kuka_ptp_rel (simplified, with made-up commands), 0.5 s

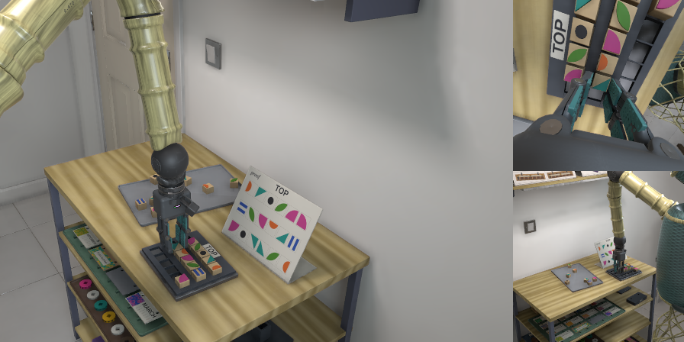R joints 126 4 -19 128 -82 13 12, 508 -383 46, 1 -1 -100, -83 56 -1, 30. Torso joints 701. Base. Camera -412 -933 825, 83 30 -47, 36 -93 4

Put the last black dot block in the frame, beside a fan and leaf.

PTP_REL {A1 2.60, A2 -5.16, A3 -0.10, A4 -0.71, A5 -16.30, A6 2.64, A7 18.72}
GRIP(34.0)
